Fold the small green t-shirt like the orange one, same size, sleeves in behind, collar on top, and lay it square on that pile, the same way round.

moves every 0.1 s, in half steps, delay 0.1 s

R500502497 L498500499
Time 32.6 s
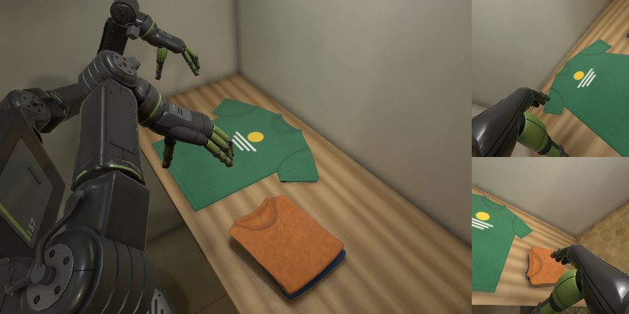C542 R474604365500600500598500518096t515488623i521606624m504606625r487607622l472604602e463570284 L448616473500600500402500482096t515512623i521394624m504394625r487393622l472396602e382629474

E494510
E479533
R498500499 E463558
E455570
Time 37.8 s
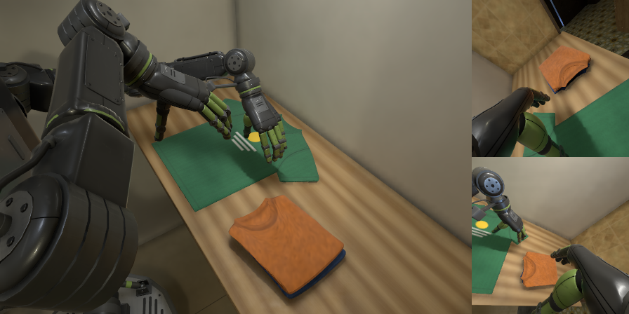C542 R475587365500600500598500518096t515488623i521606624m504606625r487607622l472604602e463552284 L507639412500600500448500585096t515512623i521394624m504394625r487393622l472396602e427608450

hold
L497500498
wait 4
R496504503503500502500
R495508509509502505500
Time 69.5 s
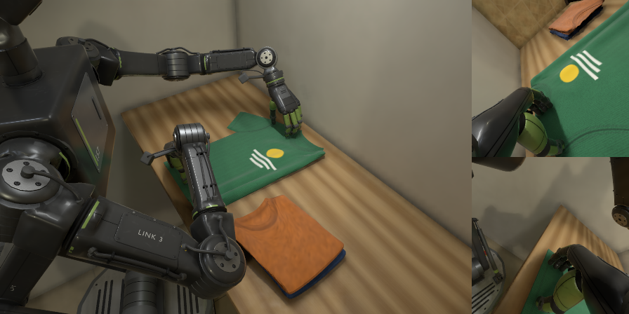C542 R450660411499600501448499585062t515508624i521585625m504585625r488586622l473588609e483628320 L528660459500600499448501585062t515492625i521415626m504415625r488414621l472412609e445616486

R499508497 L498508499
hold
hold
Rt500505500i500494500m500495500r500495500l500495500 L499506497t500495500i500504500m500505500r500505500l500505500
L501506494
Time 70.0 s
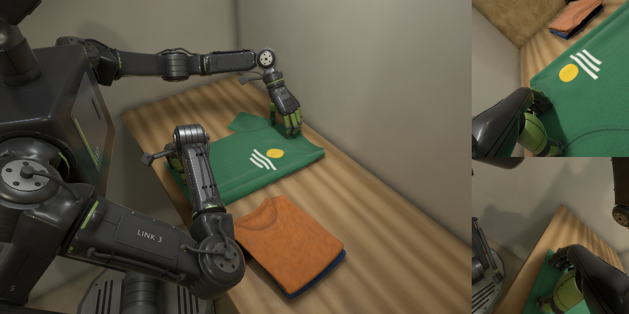C542 R450661411500600501448499585062t515508624i521585625m504585625r488586622l473588609e483628320 L528661459501600499448501585062t515492625i521415626m504415625r488414621l472412609e445617486

Rt500505500m500495500r500495500l500495500 L502506492i500504500m500505500r500505500l500504500
Rt500505500i500495500m500495500r500495500l500495500 L504506493t500495500i500505500m500505500r500505500l500504500
R499506497t500505500i500495500m500495500r500495500l500495500 L503506495i500505500m500505500r500505500l500504500
R501506494t500505500i500495500m500495500r500495500l500495500 L501506494t500496500i500505500m500505500r500505500l500504500
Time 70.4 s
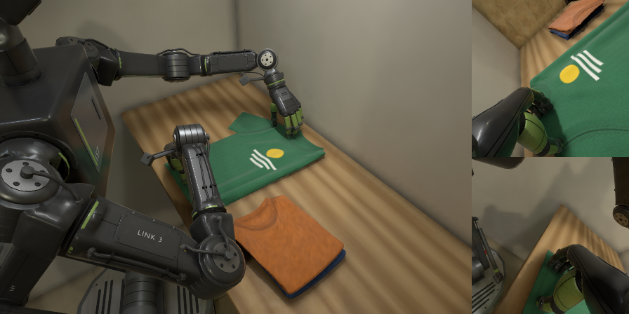C542 R450661411500600501448499585055t515509624i521579625m504580625r488580622l473581609e483628320 L529661457501600499448501585053t515489624i521420626m504421625r488420621l472418609e445617485

R502506492t500501500i500495500m500495500r500495500l500495500 L502506492t500495500i500505500m500505500r500505500l500504500
R502506492t500499500i500495500m500495500r500495500l500495500 L502506492i500505500m500505500r500505500l500504500
R504506493i500495500m500495500r500494500l500495500 L502506492t500495500i500505500m500505500r500505500l500504500
R504506493i500496500m500495500r500495500l500495500 L502506492t500495500i500506500m500505500r500504500l500505500
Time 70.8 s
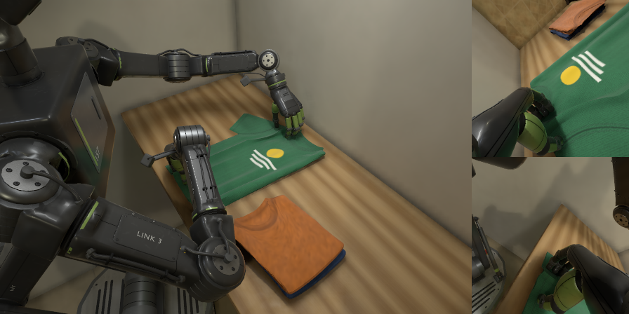C542 R451661410500600501448499585045t515512624i521572625m504573625r488573622l473574609e483628318 L530661456501600499448501585043t515485625i521427626m504428625r488428621l472424609e446617484

R502506492i500496500m500495500r500495500l500495500 L502506492t500495500i500506500m500505500r500504500l500505500
R503506490i500495500m500495500r500494500l500495500 L501506494t500494500i500506500m500505500r500504500l500505500
R503506490m500495500r500494500l500495500 L501506494t500494500i500506500m500505500r500504500l500505500
R505506491i500495500m500495500r500494500l500495500 L504506493t500494500i500506500m500505500r500504500l500505500
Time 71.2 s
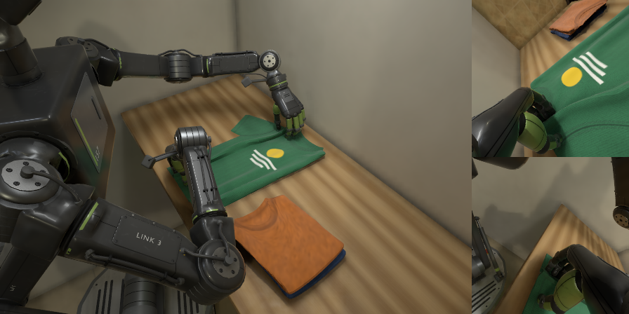C542 R451661409500600501448499585040t514512624i521567625m504567625r488567622l472568609e483628317 L530661455501600499448501585033t515481625i521433626m504433625r488432621l472430609e447617484

R504506493i500495500m500495500r500494500l500495500 L504506493t500494500i500506500m500505500r500504500l500506500
R503506490i500495500m500495500r500494500l500495500 L502506492t500493500i500506500m500505500r500504500l500506500
R503506490i500495500m500495500r500494500l500495500 L501506494t500493499i500506499m500505500r500504500l501506500
R502506492i500495500m500495500r500494500l500495500 L502506492t500493499i500507499m500505500r500504500l501506500
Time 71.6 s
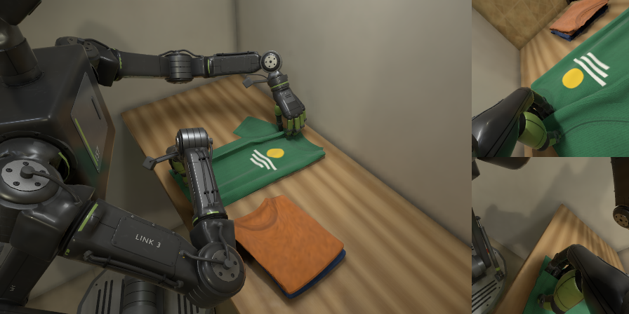C542 R452661408500600501448499585034t514512624i521561625m504561625r488558622l472561609e483628315 L531661453501600499448501585018t515473625i521441626m504440625r488438621l472438609e448617482

R502508492i500495500m500495500r500494500l500495500 L502506492t500494500i500506500m500505500r500504500l500506500
R503508490i500495500m500495500r500494499l500495500 L502506492m500505500r500504500l500506500
R503506490i500495500m500495500r500494499l501494500 L501506494t500495500i500505500m500505500r500505500l500506500
R505506491i500495500m500495500l501494500 L504506493t500494500i500505499m500505500r500505500l500506500
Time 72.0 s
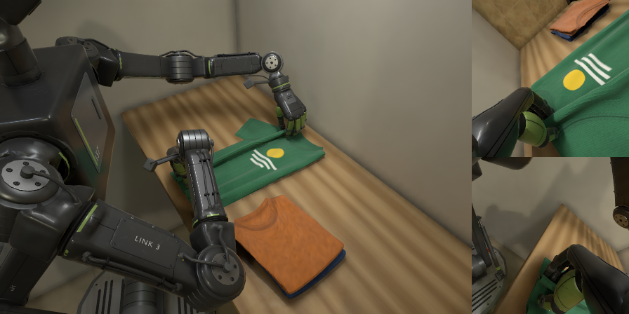C542 R453661407500600501448499585028t514512624i521555626m504555625r488551622l472555609e483628314 L532661452501600499448501585006t515468625i521447626m504446625r488443621l472445610e449617482

Ri500494499m500495500 L504506493t500493500i500505499m500505500r500505500
Ri500494499m500495500 L502506492t500496499i500501500m500501500r500507500
Rt501515499m500499499 L501508494t501484495i499508497m500504498
Rt502527496i499492497m501497498 Lt503472489i498515494m501507496
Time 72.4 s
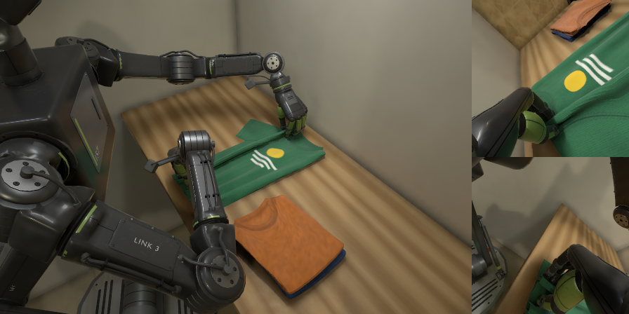C542 R454661406500600501448499585022t515511624i521549625m504549625r488547621l473549609e483627313 L533661451500600499448501585002t515467626i521449626m504450626r488449622l472450610e450617481

Rt503537491i498487494m501494496 Lt504465484i498519491m501510495
R498506499t503531491i498486493m501491497 Lt504466485
Rt503525491
Rt502525491
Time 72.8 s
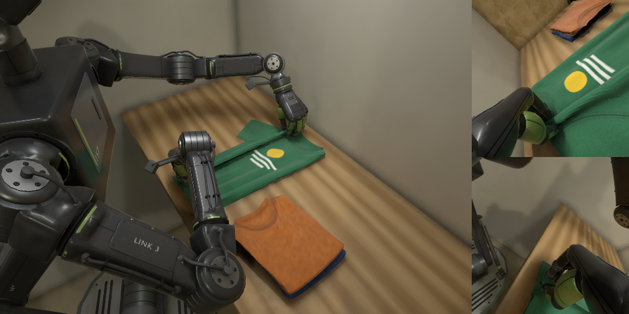C542 R454661406500600501448499585000t516530622i522545624m505545623r488547621l473549609e483628313 L533661451500600499448501585000t515466625i520450625m503451625r488453622l472451610e450617481

Rt503526491
hold
hold
Rt502526490m500493496
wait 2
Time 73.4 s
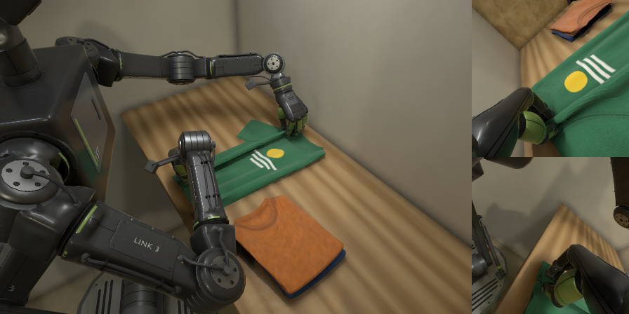C542 R454661406500600501448499585000t516532623i521546624m504545624r488547621l473549609e483627313 L533661451501600499448501585000t515466625i521450625m503451625r488453622l472451610e450617481

hold
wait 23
R497498498498500499500 L499498497
R497490498 L502488497502500501500
R497482496498500499500t503526490 L503480495
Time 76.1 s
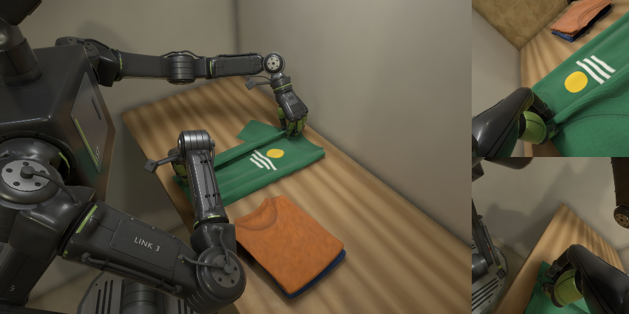C542 R454661405500600500448500585000t516532623i522547624m504545624r488547621l473549609e483627313 L533660450500600499448501585000t515465625i521450625m503451625r488453622l472451610e450617481

R501476494 L503474490
R503472490 L504472489
R505470487 L507470488
R506470485 L508468486
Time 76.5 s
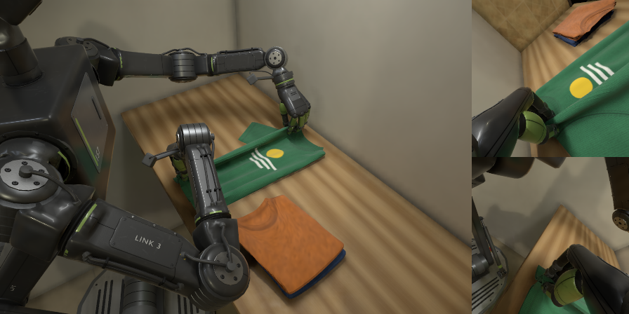C542 R454655404500600500448500585000t516533623i522547625m504545624r488547621l473549609e485625313 L534655449500600500448500585000t515465625i521450625m503451625r488453622l472451610e451615481

R510470483 L507468483
R509466480 L509466480
R511464476 L512462475
R514464471 L514462471
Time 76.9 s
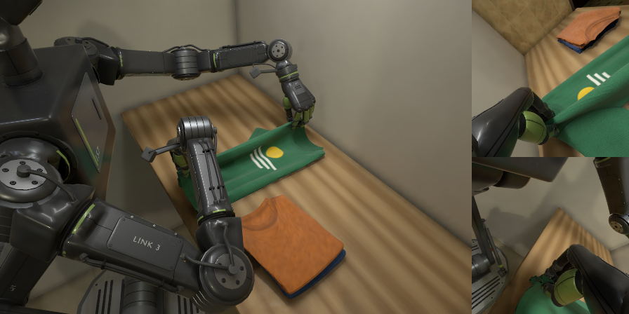C542 R457648400500600500448500585000t516533623i522547625m504545624r488547621l473549609e487621310 L537648445500600500448500585000t515465625i521450625m503451625r488453622l472451610e454612479

R516464468 L517462470
R519464467 L517464466
R519466467 L517464466
R517468466 L517466466
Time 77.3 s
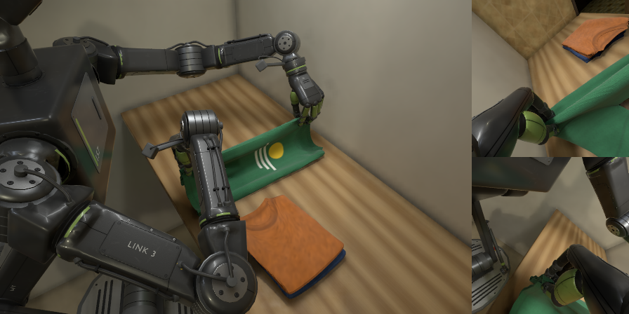C542 R461640394500600500448500585000t516533623i522547625m504545624r488547621l473549609e488616304 L541640438500600500448500585000t515465625i521450625m503451625r488453622l472451610e459607475

R516472468 L518470469
R516476472 L516474472
R513480477 L511480476
R505490487 L505488487
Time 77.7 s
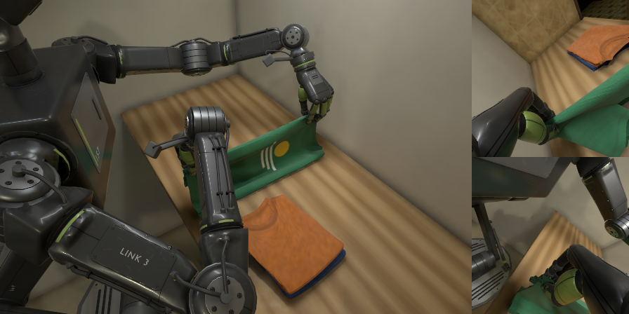C542 R465634387500600500448500585000t516533623i522547625m504545624r488547621l473549609e488612298 L545633432500600500448500585000t515465625i521450625m503451625r488453622l472451610e464603470

R500498496
hold
hold
hold
hold
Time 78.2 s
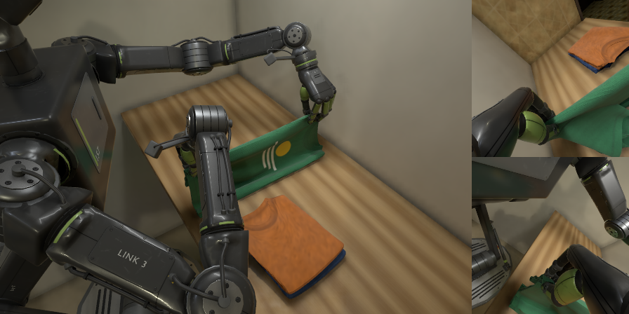C542 R465633386500600500448500585000t516533623i522547625m504545624r488547621l473549609e488611297 L545632431500600500448500585000t515465625i521450625m503451625r488453622l472451610e465602469

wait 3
R499494497 L500494496
R502486492 L502486492
R504480489 L504480489
R505478487 L505478487
R505476487 L506474485
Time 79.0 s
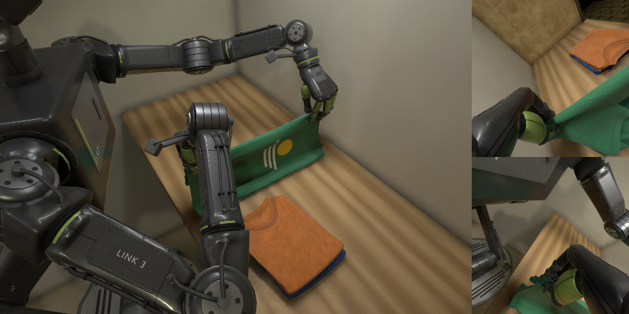C542 R466630385500600500448500585000t516533623i522547625m504545624r488547621l473549609e488609296 L546630430500600500448500585000t515465625i521450625m503451625r488453622l472451610e466601467

R506476485 L508474486
R507478483 L509478484
R509482484 L507480483
R508486486 L506484485
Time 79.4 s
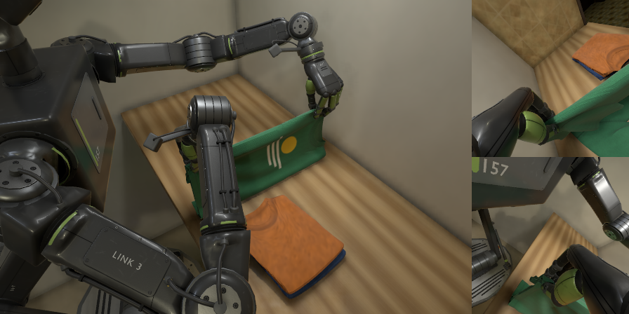C542 R468625382500600500448500585000t516533623i522547625m504545624r488547621l473549609e488606294 L548625427500600500448500585000t515465625i521450625m503451625r488453622l472451610e468597464

R504490489 L504488489
R502494492 L501494494
hold
hold
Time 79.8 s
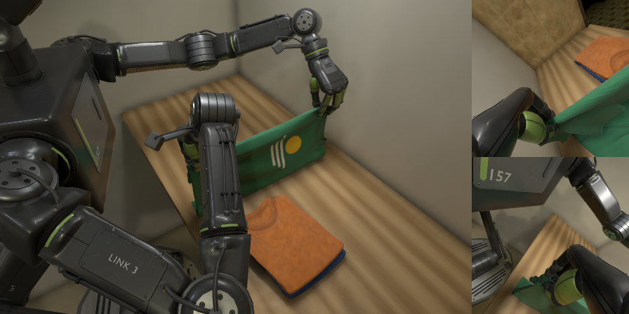C542 R469622380500600500448500585000t516533623i522547625m504545624r488547621l473549609e488605292 L549622424500600500448500585000t515465625i521450625m503451625r488453622l472451610e470595462

hold
L498500499
hold
hold
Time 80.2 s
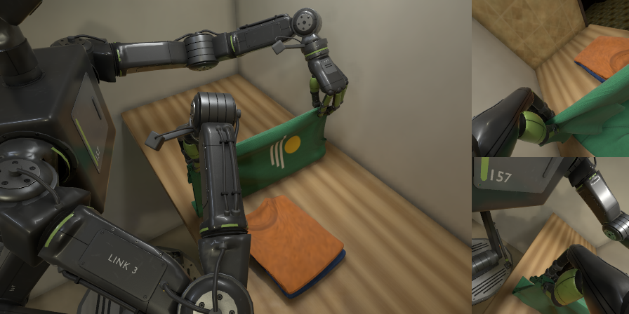C542 R469622379500600500448500585000t516533623i522547625m504545624r488547621l473549609e488605291 L549622424500600500448500585000t515465625i521450625m503451625r488453622l472451610e470595462

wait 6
R501500494 L501500494
R506500485 L505498487
R510500478 L510498478
R511502476 L514500476
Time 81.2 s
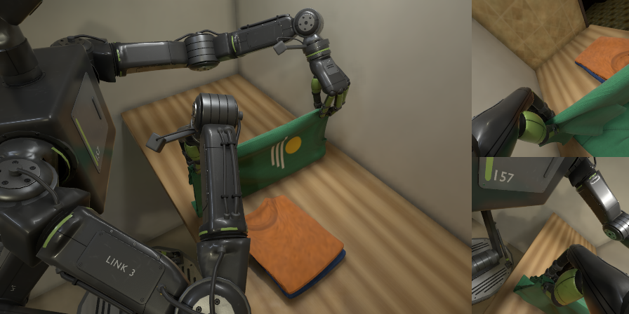C542 R471622377500600500448500585000t516533623i522547625m504545624r488547621l473549609e487605290 L550622422500600499448500585000t515465625i521450625m503451625r488453622l472451610e471594460

R513504477 L513504477
R509506480 L511506481501500498500
R506510485 L506510485
R502514492 L502512492
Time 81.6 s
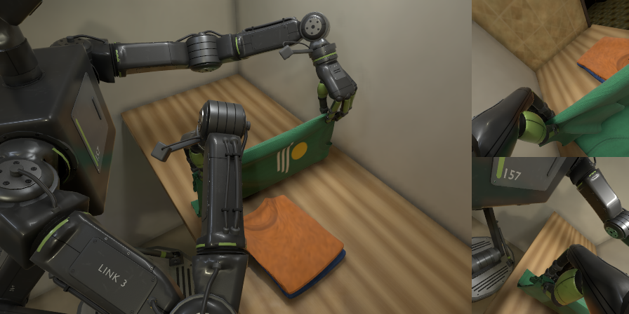C542 R473623373500600500448500585000t516533623i522547625m504545624r488547621l473549609e484605285 L553623418500600500448500585000t515465625i521450625m503451625r488453622l472451610e473592455

R500518500498500499500 L498516499
R495518504 L494518506e499506511
R490520513 L492520514
R488524518 L488522518
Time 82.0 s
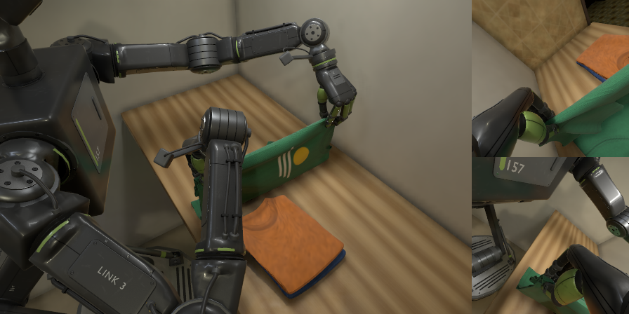C542 R473626373500600500448500585000t516533623i522547625m504545624r488547621l473549609e483606284 L553626418500600500448500585000t515465625i521450625m503451625r488453622l472451610e473594455

R485526523499500497500 L485528523498500499500
R480530528497500496500 L482532529497500498500
R479534529497500498500 L481534530497500498500
R481536530497500498500 L481536530497500498500
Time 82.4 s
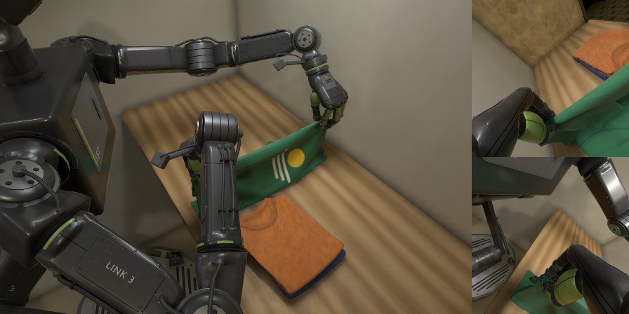C542 R470632378501600498448502585000t516533623i522547625m504545624r488547621l473549609e485609288 L550632423501600499448502585000t515465625i521450625m503451625r488453622l472451610e469599461

R481538530495500497500 L481538530495500497500
R479538529493500496500 L480540532493500496500
R479538529493500496500 L481538530491500495500
R481538530492500493500 L480538528491500495500
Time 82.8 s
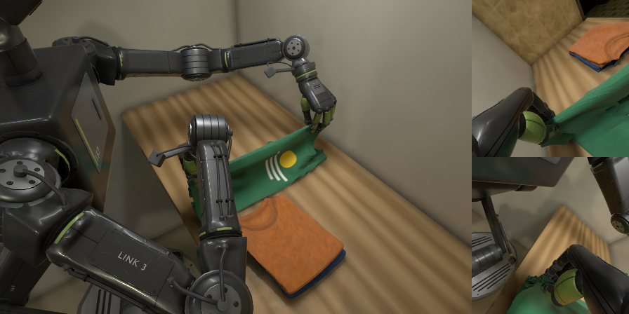C542 R466640385504600494448507585000t516533623i522547625m504545624r488547621l473549609e486613296 L546640429504600494448507585000t515465625i521450625m503451625r488453622l472451610e464606468

R483536527492500493500 L483536527491500495500
R485532523493500496500 L484532525493500496500
R488520514497500498500 L489520515495500497500
hold
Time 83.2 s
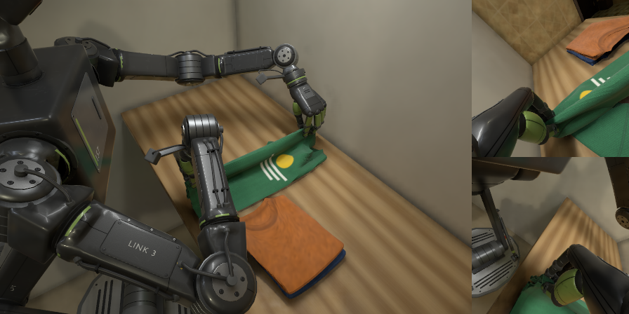C542 R463647390507599488448514584000t516533623i522547625m504545624r488547621l473549609e488616304 L543647435507599489448513584000t515465625i521450626m503451625r488453622l472451610e458613473

hold
hold
hold
hold
R492512510497500498500 L492512510497502498500
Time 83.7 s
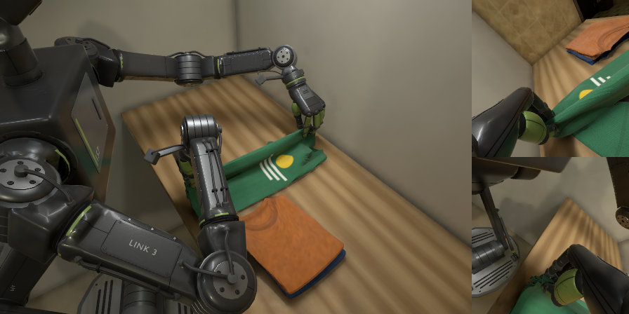C542 R463648390507599488448514584000t516533623i522547625m504545624r488547621l473549609e488617305 L543647435507599488448514584000t515465625i521450626m503451625r488453622l472451610e457614474

R486524522493500496500 L487524520493502496500
R482528529493500496500 L482530529493500496500
R479526529 L481526530
R479524529497500496500 L479524529497500498500
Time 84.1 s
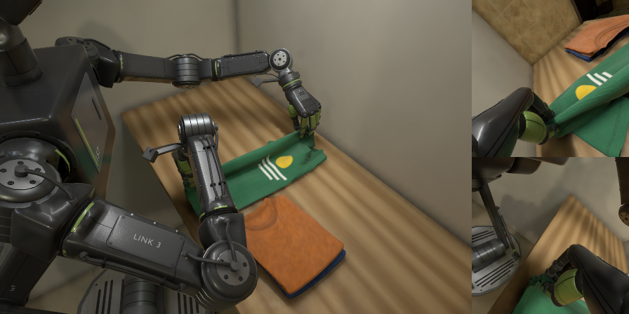C542 R461651394509598484448518584000t516533623i522547625m504545624r488547621l473549609e488618311 L541651439509598485449518584000t515465625i521450626m503451625r488453622l472451610e454617476

R479522529497500496500 L479522529497500498500
R479518529497500498500 L479520529497500498500e474508522
R482516529497500498500 L482516529495500497500
R484512525497500498500 L484510525495500497500
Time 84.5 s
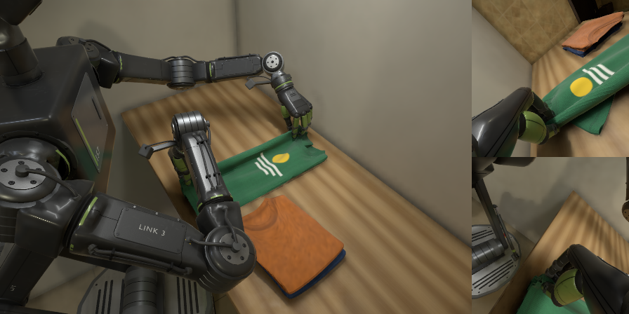C542 R456656401511598481449522583000t516533623i522547625m504545624r488547621l473549609e488621322 L536656446511598482449521583000t515465625i521450626m503451625r488453622l472451610e447620481

R485508519497500498500 L487508520497500498500
R487506516 L489506516
R491506511 L491506511
R494504506 L494504506
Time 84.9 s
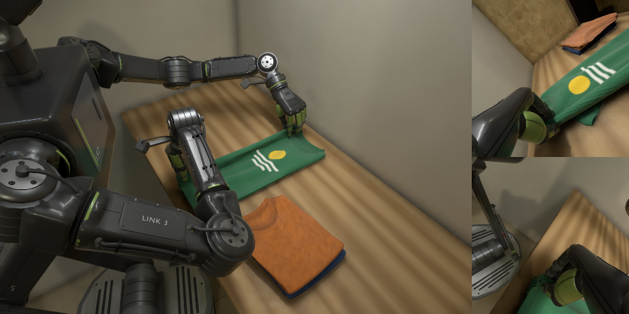C542 R454658405513597479449524583000t516533623i522547625m504545624r488547621l473549609e488621327 L534658450512597480449524583000t515465625i521450626m503451625r488453622l472451610e445621483

hold
L498500499
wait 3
L499500497
hold
L499500497
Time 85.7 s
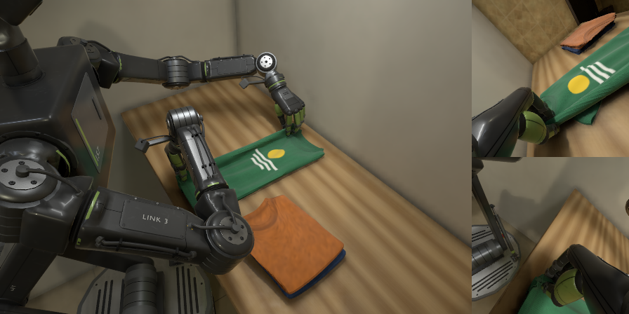C542 R453658406512597479449524583000t516533623i522547625m504545624r488547621l473549609e487622328 L533658450512597480449524583000t515465625i521450626m503451625r488453622l472451610e444621483

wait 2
R497500501t502524491m501494497 L497500501m502509495
R496500503503500502500t501516495i499495497m501503499r499507502l498506501 L496498503503500502500t502478491i499508496m501501498r499493501l499494501
R495500504t500498500i500513502m500515501r499517502l497518501 L495498504t500500498i500490500m501491499r499484501l498482501
R494500503503500502500t499486502i500523501m500529503r500525501l499525500 L495498504505500503500t500516500i501477500m500478501r499472502l500475500
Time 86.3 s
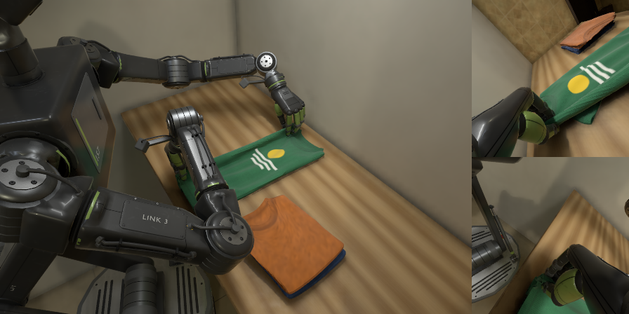C542 R453658407511597481449522583001t516535623i522551625m504550624r487555623l471556610e487622327 L533658451511597481449522583002t515464624i520447626m504447625r487446622l471443611e444621483

R493500505505500503500t499482502i500524500m501521501l501520499 L494500506505500503500t500520500i501477499m501481500r500481500
R495500504508502502500i499516499m501512499r501508498l502511499 L494498506505500503500r501492498l502490499
R495502504508502502500t500495500m500506499r500505499l502505499 L494498506505500503500t500506500i500494500m500493500r501496498l501495499
R494502506505500503500 L494498506507500504500m500496500
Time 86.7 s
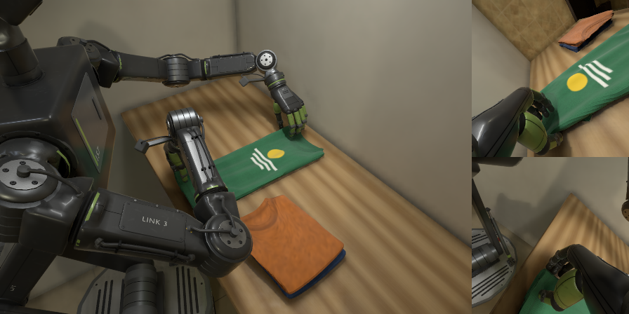C542 R452658408510598485449518584039t515518625i521574625m504572625r488572622l472576609e487623327 L532658453509598484449518584040t515482624i521425625m504428625r487428622l472424610e444620484

R494500506505500503500r500503500l500501500 L494500506507500504500t500499500r500497500
R495500504507500504500 L495502504507500504500i500501500
R496502503507500504500 L496500503505500503500
R496502503505500503500 L496498503505500503500
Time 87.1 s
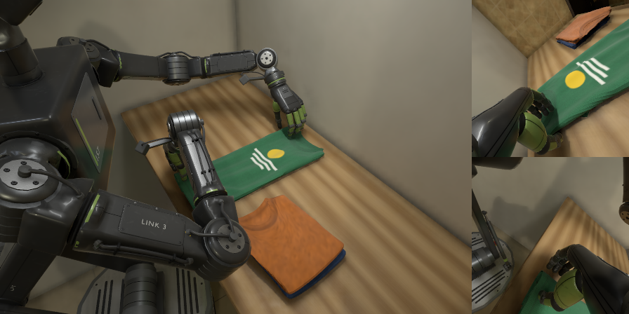C542 R451658409507599489448513585042t515518625i521575625m504575626r487575622l472578609e486625326 L531658454506599489448513585042t515482624i521425625m504425625r487424621l472422609e445619484

R496500503505500503500 L495500504505500503500
R496500503 L496500503506500501500
R497502501502500501500
hold
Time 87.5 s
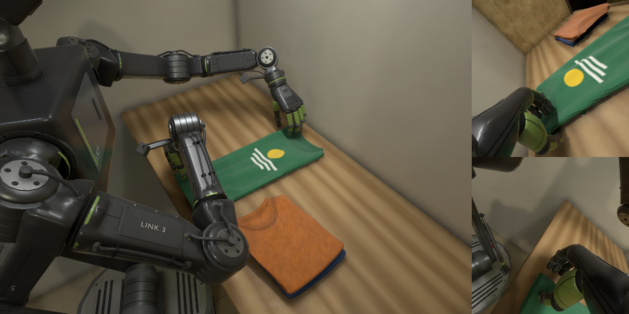C542 R451658410505600492448510585042t515518625i521575625m504575626r487575622l472578609e485626325 L531658455505600493448509585042t515482624i521425625m504425625r487424621l472422609e445618485

hold
hold
R498490499t500489500i500512501m500511500r500512500l500511500 L498490499t500512500i500488500m500488500r500488500l500489500
R498476499t500487500i500514501m500513500r500513500l500513499 L497478498t500513500i500487500m500486500r500487500l500487499
R498462499502508501500i500511500r500511500e512478502 L488462498500508500500t500511500
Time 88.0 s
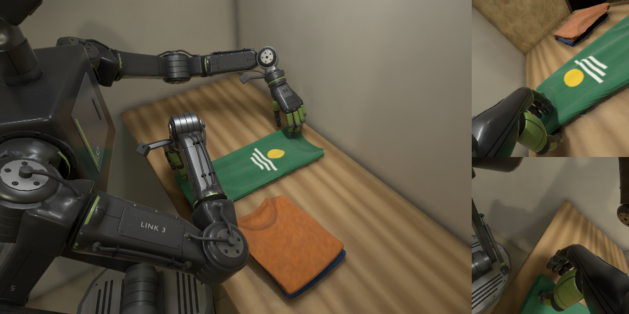C542 R451657410505600492448509585047t515516625i521578626m504578626r487578622l472581610e485626325 L531657455505600493448509585047t515484624i521422626m504422625r487421622l472419610e445617485

R499456497502516501500 L478456499500516500500r500496500
R499460497503522499500 L471458498502522501500
R500470500501524498500 L467470498502526501500
R508478502501526498500 L465476497502526501500
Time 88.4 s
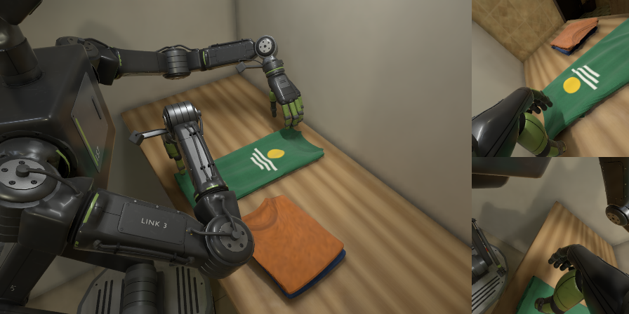C542 R451649410504600493457508590068t515505625i521588626m504588625r487589622l472591608e488622325 L527649455504600493457508590068t515495624i521412625m504411625r487411622l472409608e445614487

R516480504502528501500 L464480498502528501500
R523484504502530501500 L463482497500530500500
R529490502501530498500 L460488498501530498500
R531494501501532498500 L458492497503532499500
